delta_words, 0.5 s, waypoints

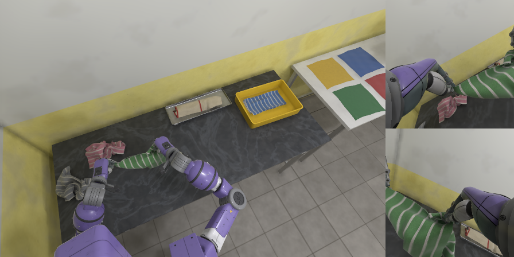R -186 979 434, -41 88 24, -42 -42 81, 0, tips 13 42 126, 21 46 124, 4 53 128, -13 47 122. L -395 981 347, 4 90 44, 28 41 -87, 0, tips 14 -44 124, 22 -53 126, 4 -45 125, -12 -47 121. Base. Camera 1308, 0 87 49, 100 0 0

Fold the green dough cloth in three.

R up 2 away 1 tipaway 0t508542478i497480489m501482491r500500500 L left 1 up 2 away 1 tipaway 0t506464479i497524488m501510494r500499500 B500500500
